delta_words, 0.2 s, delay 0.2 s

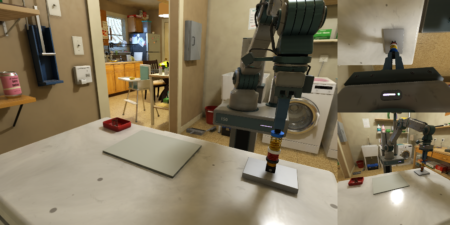R 262 159 420, 0 100 0, 45 0 89, 8. Camera 307, 0 30 95, 100 0 0

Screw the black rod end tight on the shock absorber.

R right 0 cw 1 close 8
